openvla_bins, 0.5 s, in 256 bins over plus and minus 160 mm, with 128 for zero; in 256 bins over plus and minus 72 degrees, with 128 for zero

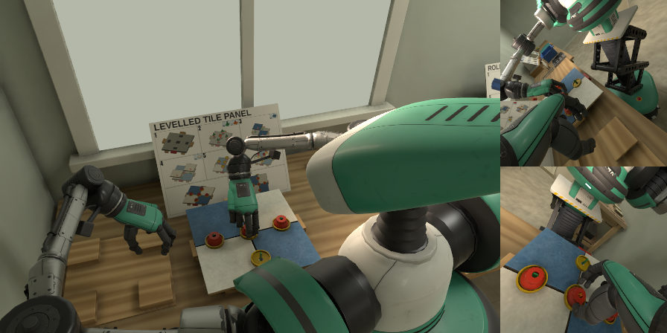R -3 163 972, 0 81 59, 18 58 -79, 36, tips 15 21 125, 24 72 125, 7 72 125, -10 40 66, -21 39 59. L -229 191 820, -1 80 60, -99 7 -10, 42, tips 15 -18 124, 24 -75 126, 6 -75 125, -10 -40 66, -21 -39 60. Base. Camera 798, 0 -80 -60

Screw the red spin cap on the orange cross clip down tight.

127 128 128 128 122 124 96 128 128 128 128 128 128 128 128 128 128 128 128 128 128 128 128 128 128 128 128 128 110 128 128 128 128 128 128 128 128 128 128 128 128 128 128 128 128 128 128
